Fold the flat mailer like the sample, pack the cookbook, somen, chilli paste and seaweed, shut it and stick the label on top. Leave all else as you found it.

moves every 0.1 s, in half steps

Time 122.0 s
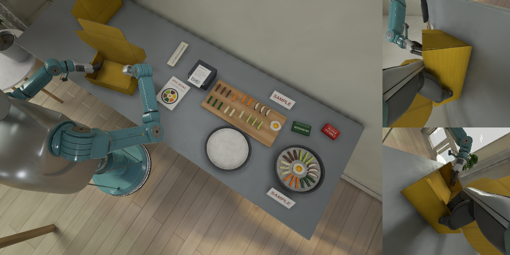C575 R415750394502594535406490532004t514535624i519553625m504554625e448719304 L357756415526565571405503532004t512464623i520446624m504445625e269729345

L495512504503502498500
L495508504
L495504504
L495502504
hold
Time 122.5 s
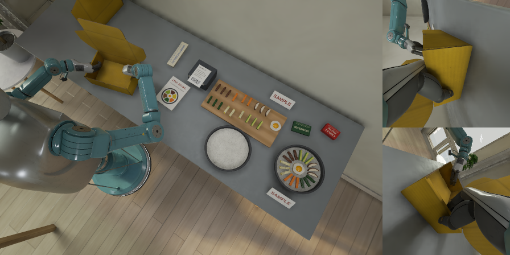C575 R415750394502594535406490532004t514535624i519553626m504555625e448719304 L357756415527565571405503532005t513464624i521445624m504444625e268729345

L497504502
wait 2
Rt502514495i500490496m500496498 L497500502500500497500t502491497i500505498m500503498
Rt500499500i500499500m500499500 L495496504502500496500t501500500i500501500m500501500
R500498500i500501500m500501500 L494492502502502496500t500501500i500499500m500499500
R502496499t500499500i500501500m500501500 L494488502t500501500i500498500m500498500
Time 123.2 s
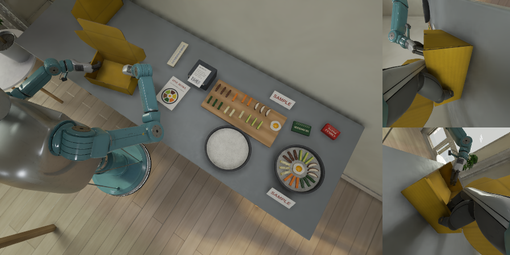C575 R415750394502594535406489532007t514534624i519555626m504556626e448719304 L357755415528565571406505532007t513466624i521444625m504443625e267728345

R503486500t500498499i500501499m500502499 L497482502500500497500t500502500i500498500m500498500
R503474500i500502499m500502499 L498476501498500497500t500503500i500498500m500498500
R500454500t501493500i500510499m500509499 L496460495488502501500t501508500i500491500m500490499e502496513
R500438497500502500500t501488501i501517499m501514500 L493444490476502505500t501513501i500483500m500483499
R502440493498508501500t501486501i501518499m500517500 L490434487469502508500t502512501i500484500m500484500
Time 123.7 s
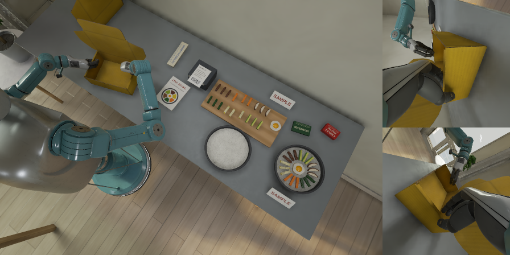C575 R415741394502594535406490533024t515527624i520566625m504566625e451717305 L355747414528570565406507533026t514474624i521433625m504432625e267727349

R506454488497516502500t500491500i501510500m500510500e506496495 L487434490467500509500t501508500i500491500m500492500
R509468486495524504500t500496500m500504500 L487448492469492505500
R509478486494530505500 L486464495472480503500
R509486486492532503500 L488476497476472501500
R511488484492530503500 L487478500478470501500
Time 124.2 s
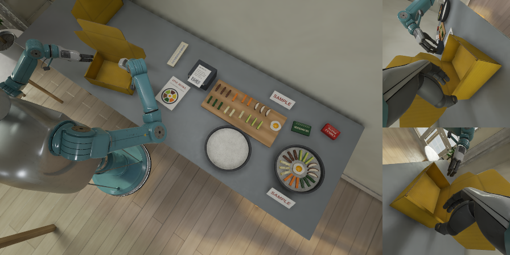C575 R418733391507595530416489553042t515518624i521576625m504576625e452716303 L352735412519586547402511519042t515481624i521425625m504424625e269724357

R511488482494530505500 L484482502478468501500
R511488482495532504500 L483482500478468501500
R514490485494532502500 L483484500478470501500
R514492485492530503500 L481484501478470501500
R516492485494530505500 L481488504478470501500
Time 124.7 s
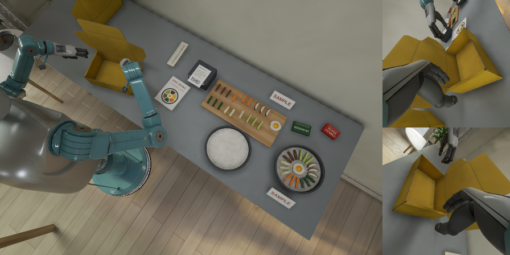C575 R421730386511597522435491575042t515518624i521576625m504576625e452717299 L347731411507594533401511489042t515481624i521425625m504424625e272724358

R519492486495530506500 L478490504478468501500
R519496486493530508500 L474490505482468499500
R520498487493530510500 L466492505485466496500e502506489
R523498488494530509500 L460496507486466495500e497510482
R525500487494530509500 L459500508486464495500
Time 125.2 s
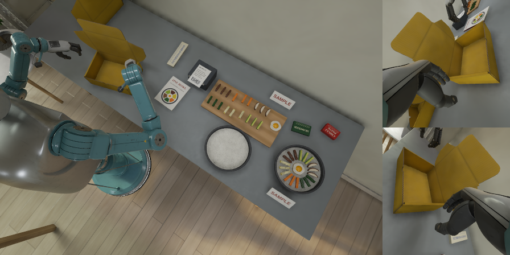C575 R427729382509599513458491591042t515518624i521576625m504576625e452719296 L339729412502598518409509459042t515481624i521425625m504424625e272725357

R525502487494530509500 L457502509489464496500
R524502489494530509500e490510490 L456502511489464496500
R524502489494530509500 L456502511486466495500
R524502489496528511500 L457502509486466495500
R521504492494524509500 L464502509490472497500
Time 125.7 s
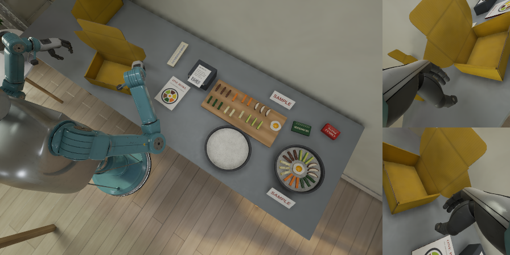C575 R433729379502600507485493599042t515518624i521576625m504576625e450721293 L327729414503600507428507431042t515481624i521425625m504424625e270726353

R517502492495518506500 L474502505493478498500
L485502504
R504500499500504500500
L498500501
hold
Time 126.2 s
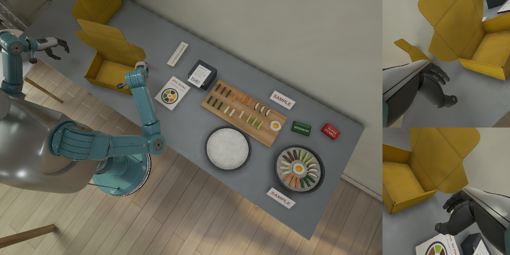C575 R435729378500600505494495600042t515518624i521576625m504576625e450721292 L323729415503600504435506424042t515481624i521425625m504424625e269726352

L500500500
Rt500498500i501503500
Rt500486501i501517499m500509500 L500500500500498500500
Rt500466496i500532494m500523498 L500500500
Rt500454486i500545484m500540491 L500500500500500500500
Rt500462483m500544484
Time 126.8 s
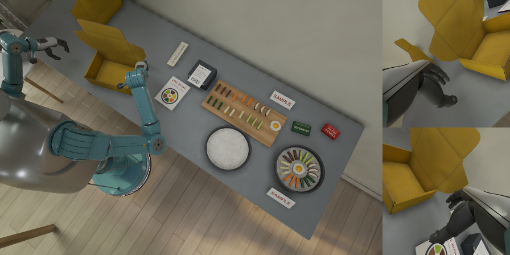C575 R435729378500600505494495600096t515486622i521608619m504599623e450721292 L323729415503600504435506424042t515481624i521425625m504424625e269726352

Rt499478486i500522488
Rt500491492i500509494m500516491
hold
Rt501498498
R506506498500494500500t500505504i500495504m500495504
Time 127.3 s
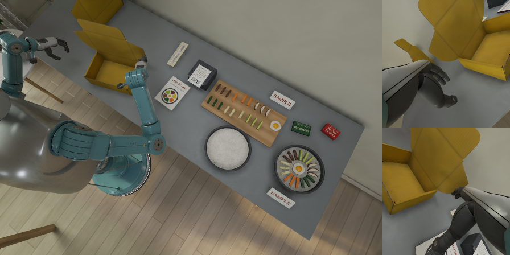C575 R435729378500600505494495600096t515464607i521630607m504630609e450721292 L323729415503600504435506424042t515481624i521425625m504424625e269726352

R519516496500484500500t500505505
R534526495500474500500t500504504i500496504m500495504
R542532493500466500500t500501500i500499500m500499500
R547534493500464500500t500507504i500495503m500496501
R548536491500464500500t500501500i500499500m500499500
